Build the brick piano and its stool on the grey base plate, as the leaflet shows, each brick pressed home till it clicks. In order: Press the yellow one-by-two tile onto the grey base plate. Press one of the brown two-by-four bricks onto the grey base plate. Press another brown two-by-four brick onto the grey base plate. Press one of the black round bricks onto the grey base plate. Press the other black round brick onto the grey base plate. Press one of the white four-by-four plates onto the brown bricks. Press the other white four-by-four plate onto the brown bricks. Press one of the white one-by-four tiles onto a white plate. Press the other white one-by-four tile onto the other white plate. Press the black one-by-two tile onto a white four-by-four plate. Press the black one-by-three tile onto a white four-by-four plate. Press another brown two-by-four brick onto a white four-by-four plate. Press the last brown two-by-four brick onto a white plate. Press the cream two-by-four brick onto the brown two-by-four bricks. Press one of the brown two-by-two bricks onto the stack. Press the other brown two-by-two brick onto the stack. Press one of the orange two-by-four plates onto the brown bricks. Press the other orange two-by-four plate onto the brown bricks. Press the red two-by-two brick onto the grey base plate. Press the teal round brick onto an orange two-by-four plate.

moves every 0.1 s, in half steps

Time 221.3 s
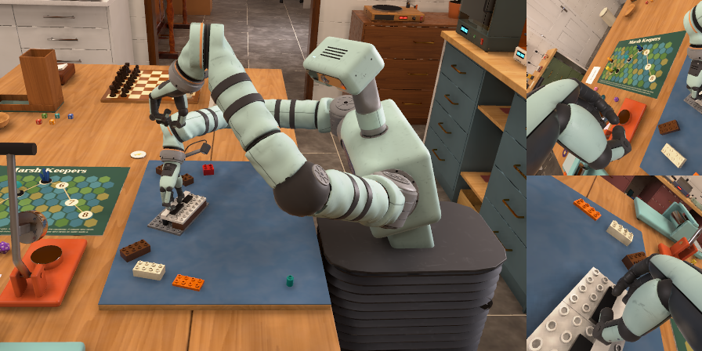C530 R447679518514599494465499406009t514524591i515553592m505537562e492646601 L455602472500600500590500457000t515470590i515452592m505463562e517604422

R503498500505500512500t501504499i501494499
R503498500506500514500t500506500i500497500
R503498500506500514500t500500499i500498499
R504498501505500512500t500502497i501492496m500500498
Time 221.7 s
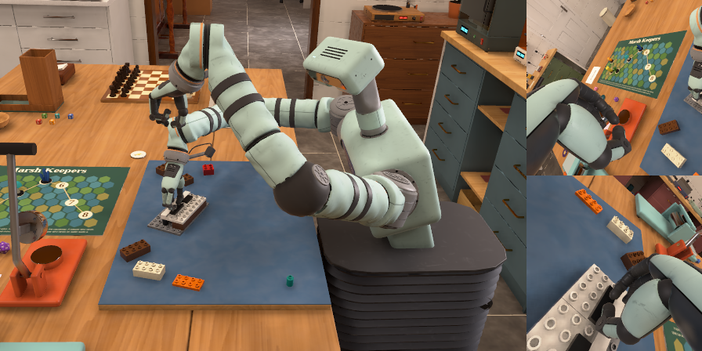C530 R447679518504600498465500406003t515527590i516548591m505537562e492645601 L455602472500600500590500457000t515470590i515452592m505463562e517604422

R504498501503500511500t500501500i500499500m500499500
Rt500502501m500500501
R503498500501500501500t500499501m500500501
R501500501501500501500t501506497i501495497m500500498
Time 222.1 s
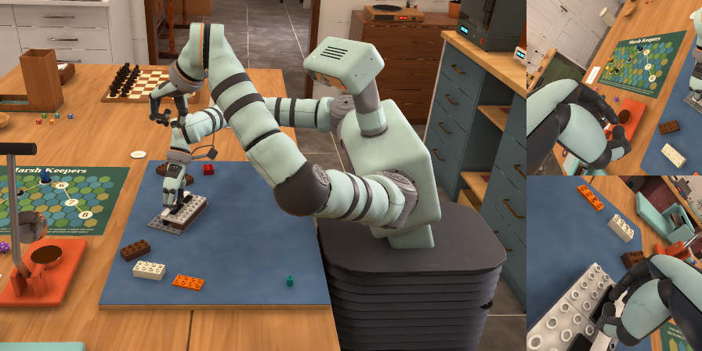C530 R447679518500600500465500406001t515528590i516547591m505537563e493644602 L455602472500600500590500457000t515470590i515452592m505463562e517604422

R501502501t500502500i500501500m500500499
R503504503m500500501
R504506501m500500501
R503508500
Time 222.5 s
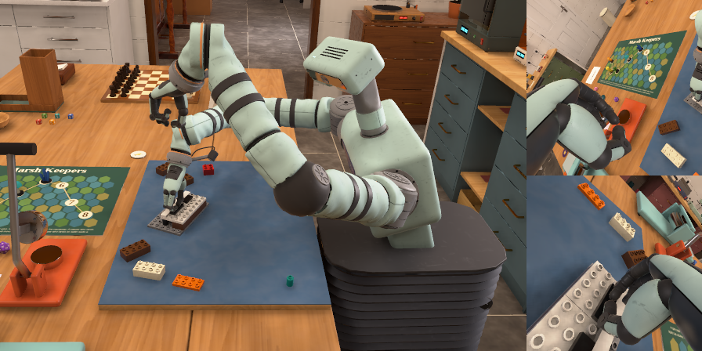C530 R447681518500600500465500406000t515531590i516547591m505536562e493645602 L455602472500600500590500457000t515470590i515452592m505463562e517604422

R501510501
R501514501i499502502
R501516501
R501518501t500500502i499503503
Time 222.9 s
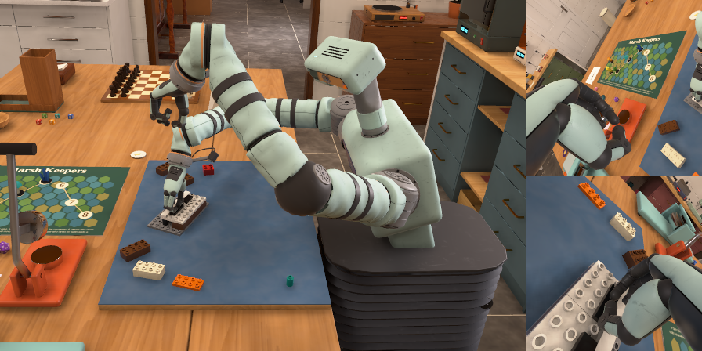C530 R447681518499600499465499406000t515531589i516547590m505536562e493646602 L455602472500600500590500457000t515470590i515452592m505463562e516604422

hold
Ri499504503
R501512501t500499502
R501506501t500500501i499501502
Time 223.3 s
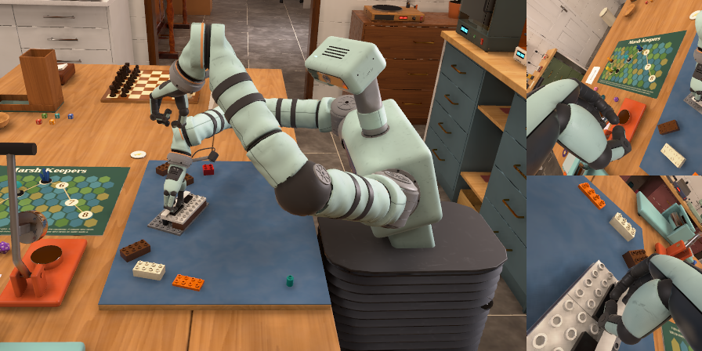C530 R447681518500600499465499406000t515532590i516547590m505536562e493646602 L455602472500600500590500457000t515470590i515452592m505463562e516604422

R501500501t500502499i500498500m500500498
R501492501t501504498i501496499m500500497
R501482501
R504474501t500498502i499503502m500500502
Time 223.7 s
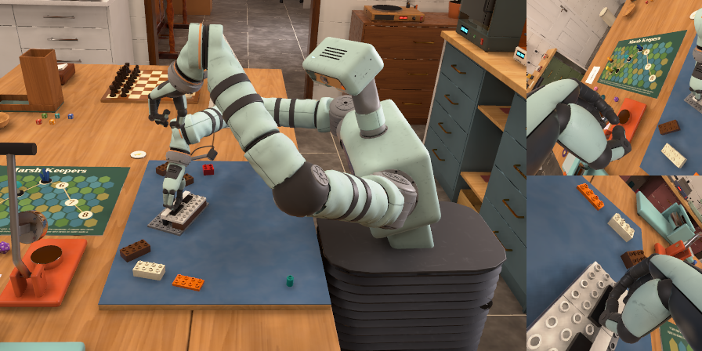C530 R447679518500600500465500406000t515534588i516544590m505536560e493645602 L454602472500600500590500457000t515470590i515452592m505463562e516604422

R504482501i499504502
Rm500500502
hold
R501498501t500499500
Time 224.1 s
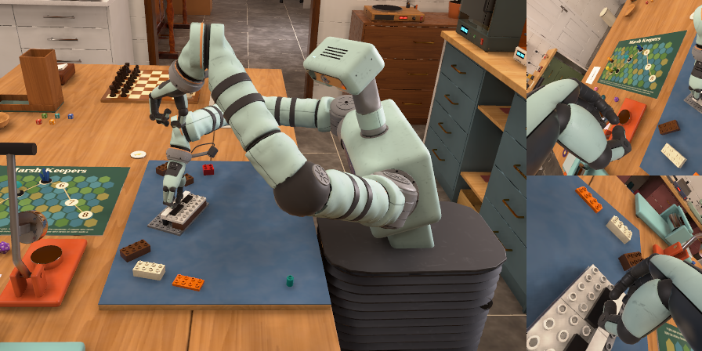C530 R447678518500600500465500406000t515531591i515548592m505536562e493643602 L455602472500600500590500457000t515470590i515452592m505463562e517604422

R501494501
R504478501e497484497
R503458505
R504444528500502500500
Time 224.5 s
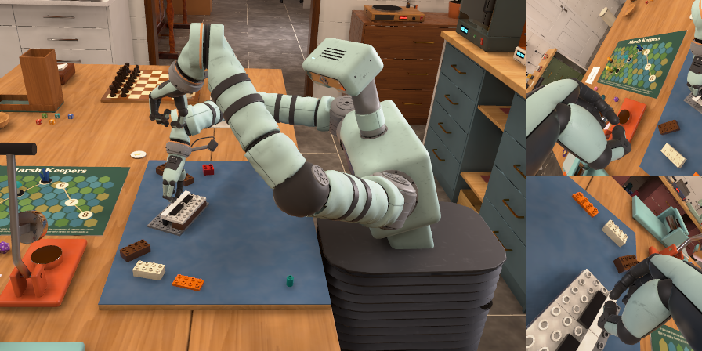C530 R447672519500600500464500407000t515531591i515548592m505536562e492640603 L455602472500600500590500457000t515470590i515452592m505463562e516604422

R506438553500504500500
R510446576500506500500
R511456590500508500500
R510462597500508500500
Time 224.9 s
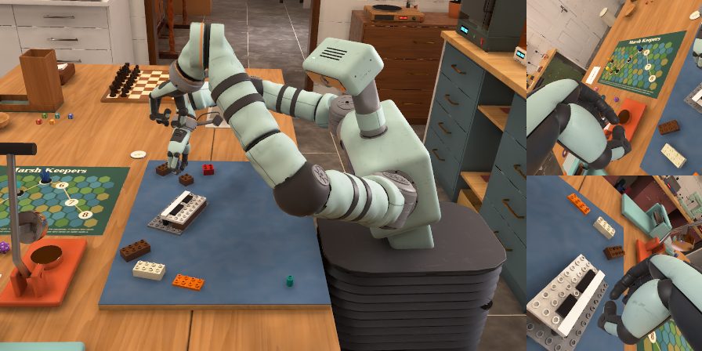C530 R449661537499600500459500409000t515531591i515548592m505536562e497634615 L455602472500600500590500457000t515470590i515452592m505463562e516604422

R510466597500508497500
R510470597500508497500
R511472599501506499500
R510476597501506499500
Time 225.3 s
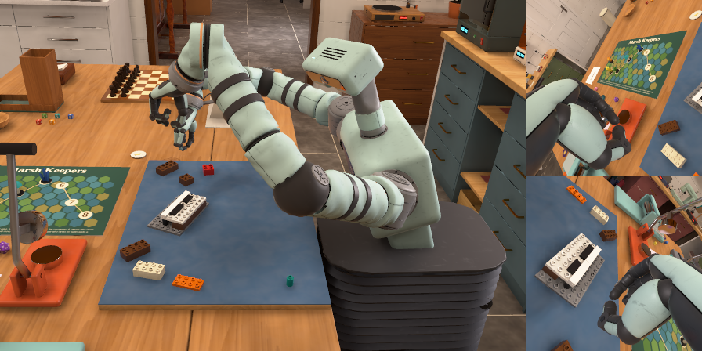C530 R451655558500600500454500411000t515531591i515548592m505536562e507631630 L455602472500600500590500457000t515470590i515452592m505463562e516604422

R509476589501506499500
R508482572501506499500
R506486553500504500500
R503492530
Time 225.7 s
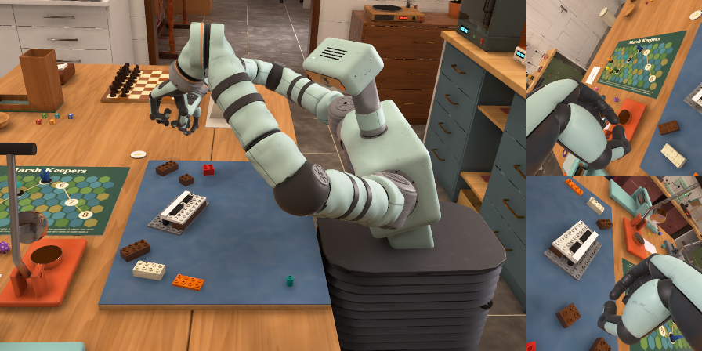C530 R452652573500600499451499413000t515531591i515548592m505536562e515629638 L455602472500600500590500457000t515470590i515452592m505463562e516604422

hold
R503498500
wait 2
Lt500503504i499495505m500500504
Lt500514512i498484512m499496520
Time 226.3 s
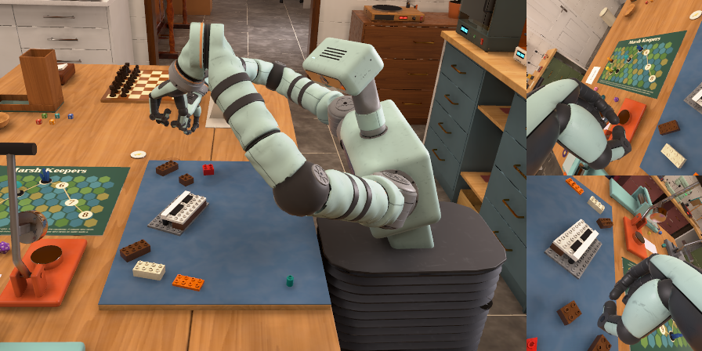C530 R452652573500600500451500413000t515531591i515548592m505536562e516629639 L455602472500600500590500457000t515470591i515451593m506464563e516604422

Lt500528514i500470513m498477537
Lt499534509i505468507m498456537
Li504475500m499456523
Lt498515499i505488498m502467507
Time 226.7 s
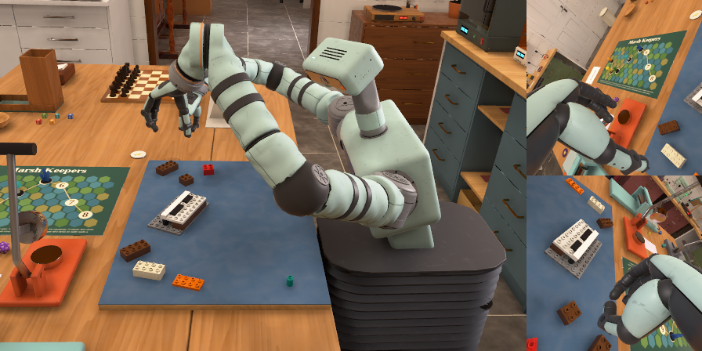C530 R452652573500600500451500413000t515531591i515548592m505536562e516629639 L455602472500600500590500457070t514504605i517416606m503427605e516604422

Lt499507498m502484500
Lt499504499
hold
L500504500500502500500t500491501i500505501m501505500
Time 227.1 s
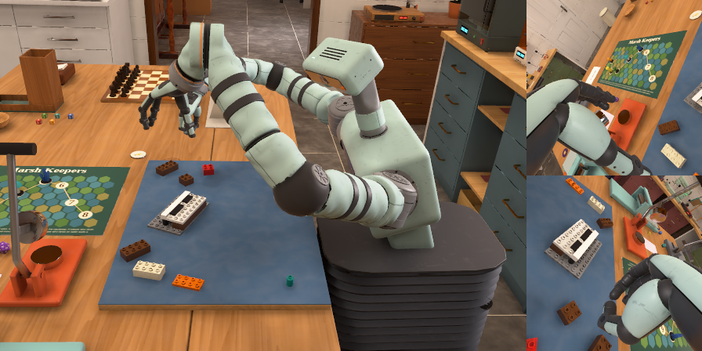C530 R452652573500600500451500413000t515531591i515548592m505536562e516629639 L455602472500600500590500457080t513511603i520411604m505411605e516604422

L495520503500504500500t500485501i500510501m500511500
L485540508500508500500i500513501m500512500
L477560511500512500500t500489500i500511500m500512500
L471576512500514500500t500495500i500510500m500512500
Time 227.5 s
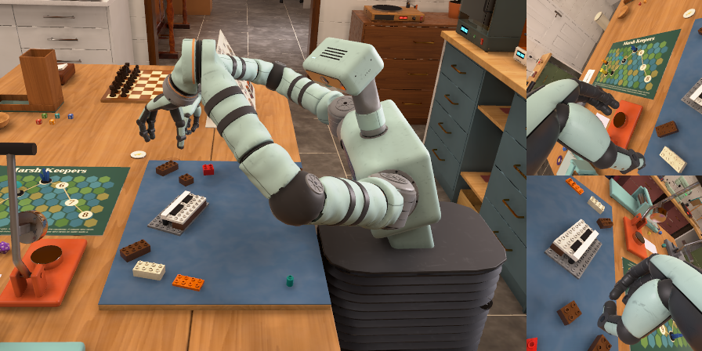C530 R452652573500600500451500413000t515531591i515548592m505536562e516629639 L451611474500600500588500452058t513496604i520425606m505424605e514609421

L468584515500514500500t500493500i500508500m500505500
L468586515501514501500i500503500m500505500
L468588515501516501500i500499500m500502500
L468588515500516500500t500489499i500503499m500507499
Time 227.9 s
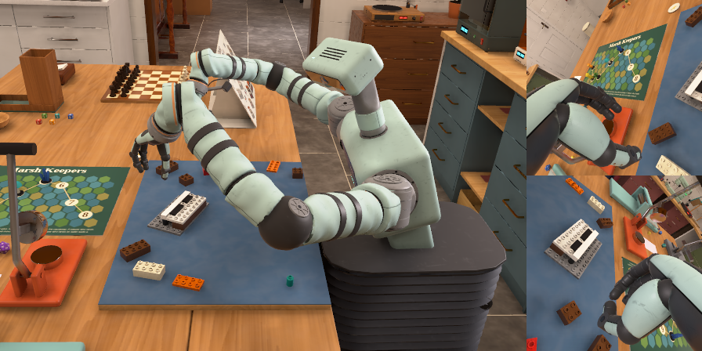C530 R452652573500600500451500413000t515531591i515548592m505536562e516629639 L443631477500600500581500442045t513489604i520431606m505431605e510621420

L467588513500516500500t500498500i500502500m500501500
L467588513500514500500t500502500
L468588515500514500500
L470588516500514503500
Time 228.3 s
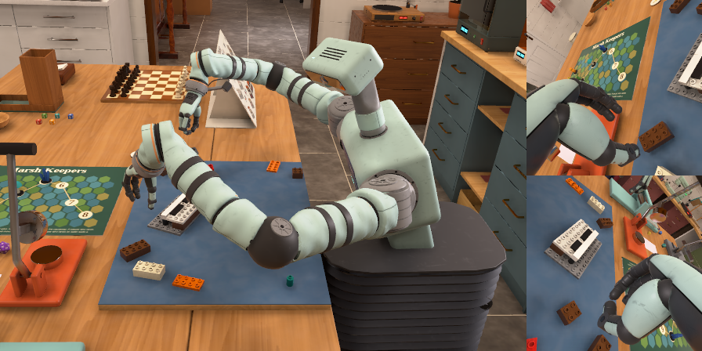C530 R452652573500600500451500413000t515531591i515548592m505536562e516629639 L435652480501600500574499433042t513488604i520433606m505433605e506633422

L471588514500514503500
L474584511500514500500
L478578510500512500500
L485566508
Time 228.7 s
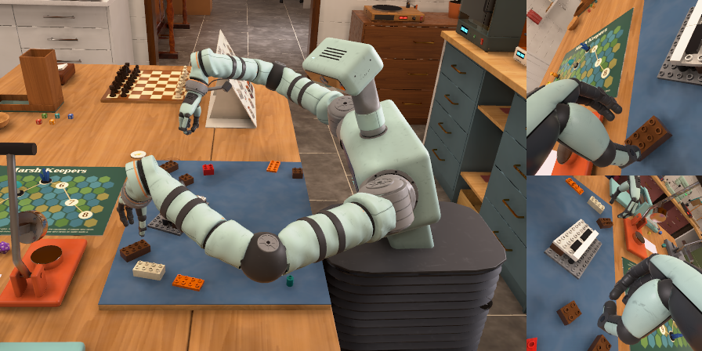C530 R452652573500600500451500413000t515531591i515548592m505536562e516629639 L428671483501600500567499426043t513489604i520433606m505433605e502645427

L495548503500502503500
L501528499
L503510500500500500500
L504500501
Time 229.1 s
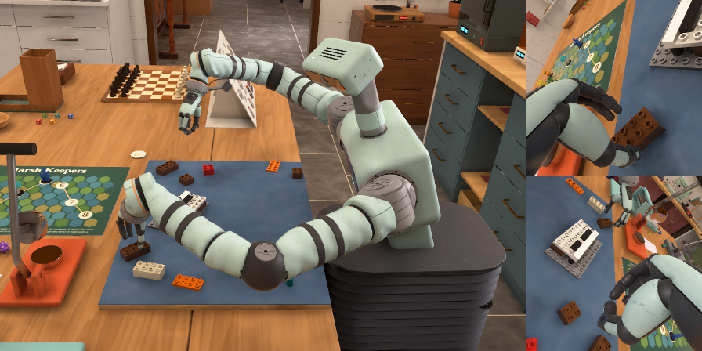C530 R452652573500600500451500413000t515531591i515548592m505536562e516629639 L427679484500600500566500425043t513489604i520433606m505433605e502649427

hold
hold
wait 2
L500496500
hold
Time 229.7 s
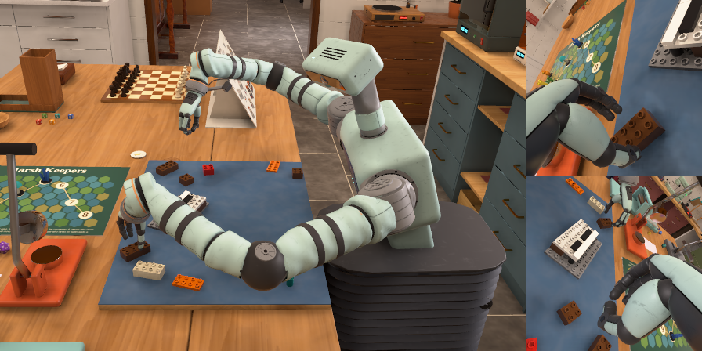C530 R452652573500600500451500413000t515531591i515548592m505536562e516629639 L427679484500600500566500425043t513489604i520433606m505433605e502649427

L501496501
hold
hold
L504508498
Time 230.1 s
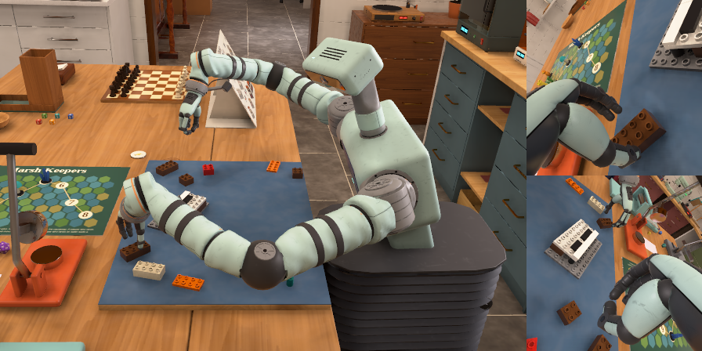C530 R452652573500600500451500413000t515531591i515548592m505536562e516629639 L427679484500600500566500425043t513489604i520433606m505433605e502649427

L504520498
L503524497
L503518497501500501500
L503508500
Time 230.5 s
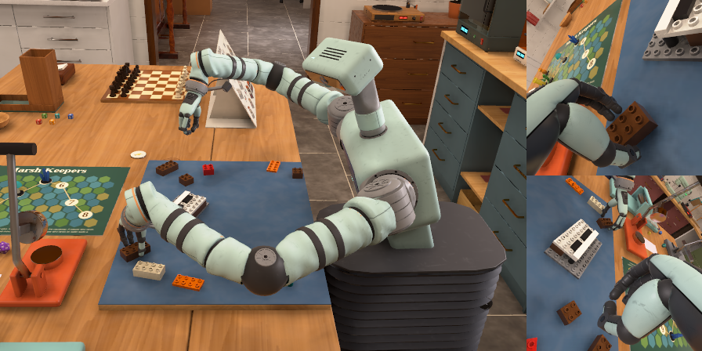C530 R452652573500600500451500413000t515531591i515548592m505536562e516629639 L427685484500600500566500425043t513489604i520433606m505433605e503652427

L503500500
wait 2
Lt500497500i500503500m500503500
Lt500495500i500505500m500505500
Li500505500m500505500
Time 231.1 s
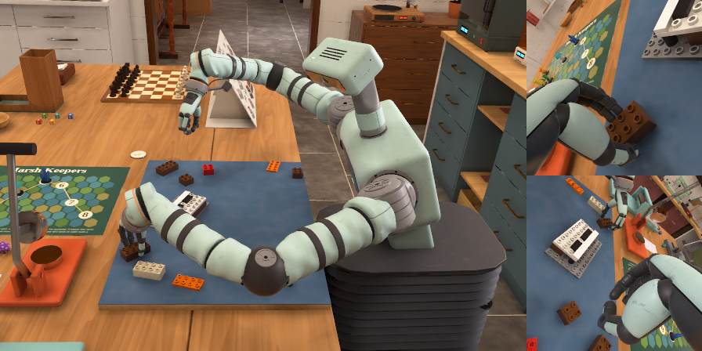C530 R452652573500600500451500413000t515531591i515548592m505536562e516629639 L427685484500600500566500425037t513486604i520436606m505436605e503652427

Lt500496500i500506500m500505500
Lt500496500i500507500m500505500
Lt500496500i500507500m500505500
Lt500496500m500505500
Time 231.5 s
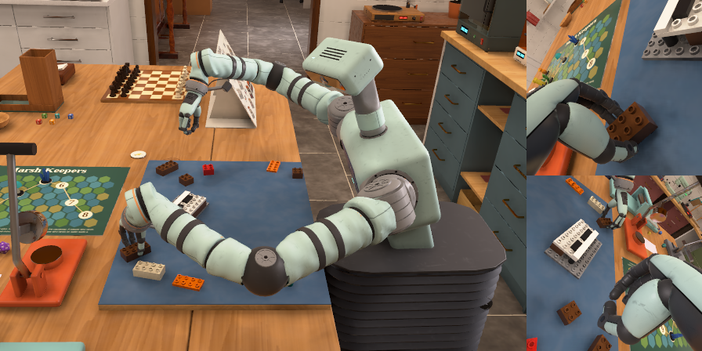C530 R452652573500600500451500413000t515531591i515548592m505536562e516629639 L427685484500600501566500425029t513483605i520442606m505441606e503652427

Lt500499500i500503499m500501500
Lt501488498i499507498m500505498
Lt502477494i499512496m500510496
L503494500t503469489i498516495m499513494
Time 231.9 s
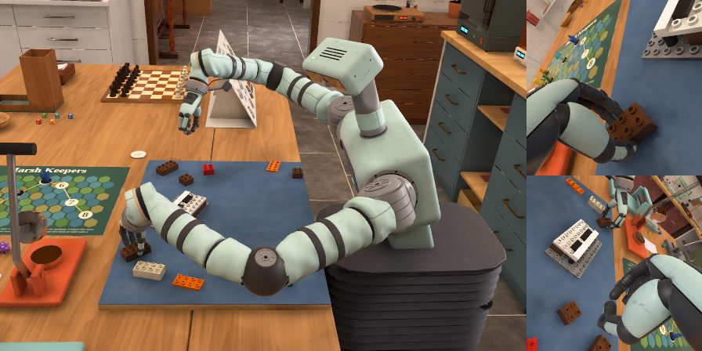C530 R452652573500600500451500413000t515531591i515548592m505536562e516629639 L427685484500600500566500425026t513482605i520444606m506443605e503652427

L503476500
L503456500t503470489i498517494m499514494
L507434504
L514420515500496500500m500514495
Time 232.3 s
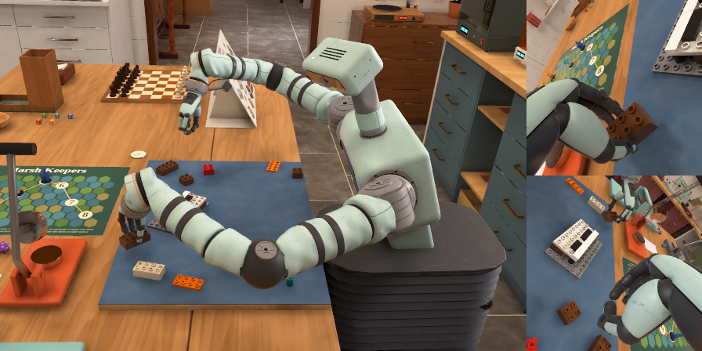C530 R452652573500600500451500413000t515531591i515548592m505536562e516629639 L428674485500600501566501425025t513481604i520444606m505443605e502648427

L531434541500488500500
L549456565500482500500
L558474576500478500500
L561484581500476500500
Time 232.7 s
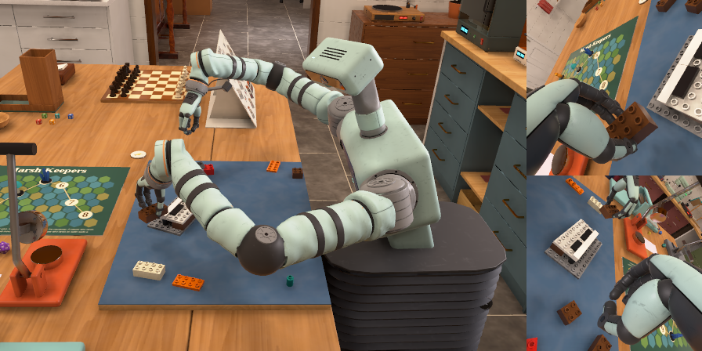C530 R452652573500600500451500413000t515531591i515548592m505536562e516629639 L439665499499600500577501436025t513481604i521444606m505443605e502641428

L560490583500476500500
L560496583501476499500
L561504581501476499500
L558510579501478499500
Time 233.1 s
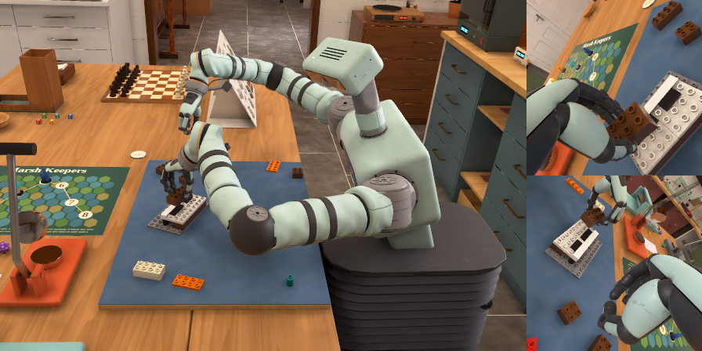C530 R452652573500600500451500413000t515531591i515548592m505536562e516629639 L452666518500600500587500451025t513481604i521444606m505443605e498636435

L552518571501480499500
L543524557501482501500
L529528534501490501500
L515528513501496499500
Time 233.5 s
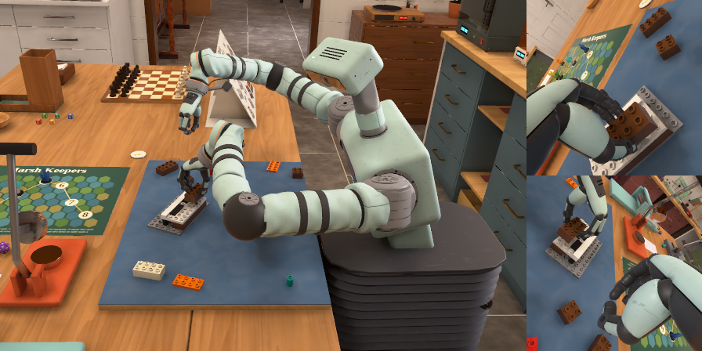C530 R452652573500600500451500413000t515531591i515548592m505536562e516629639 L459672528499600500592501461025t513481604i521444606m505443605e494635445

L506516502
hold
hold
hold
L499500499500496500500
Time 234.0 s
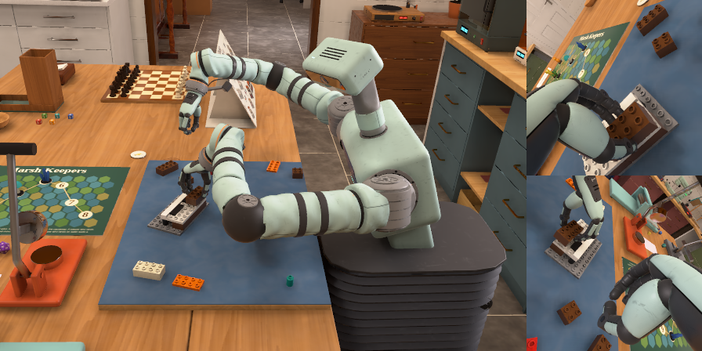C530 R452652573500600500451500413000t515531591i515548592m505536562e516629639 L459674529500600500592500461025t513481604i521444606m505443605e494636445

L496504499499492501500
L497502500
L499500499
L500500497500500500500
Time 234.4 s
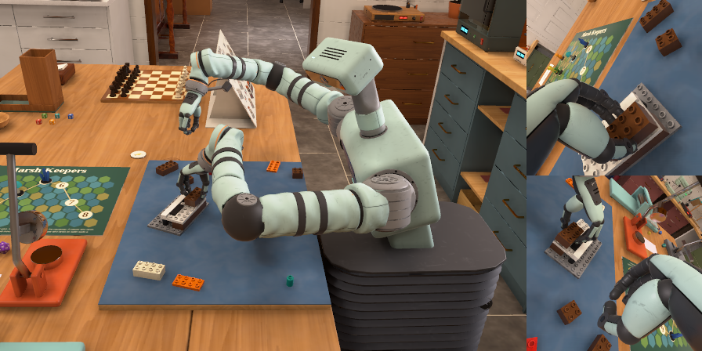C530 R452652573500600500451500413000t515531591i515548592m505536562e516629639 L458675529500600500593500464025t513481604i521444606m505443605e494636447

L501500499
hold
L501500499
hold
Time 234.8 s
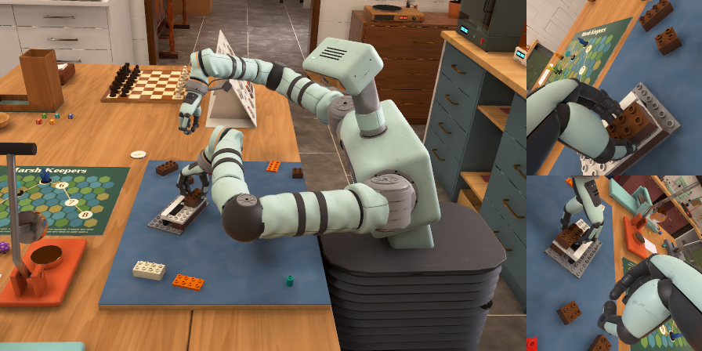C530 R452652573500600500451500413000t515531591i515548592m505536562e516629639 L458676529500600500593500464025t513481604i521444606m505443605e494637447

L503502497
L503504497
L501506499
L501510499
